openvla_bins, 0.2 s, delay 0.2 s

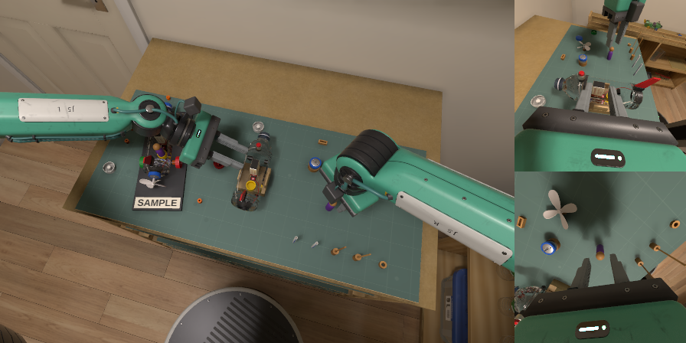R 174 60 633, 3 38 92, 50 79 -34, 36. L -39 -32 645, 86 38 34, -25 90 -37, 30. Base. Camera 700, -3 -38 -93

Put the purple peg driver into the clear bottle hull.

128 132 139 128 128 128 84 128 128 128 128 128 128 70 128 128 128
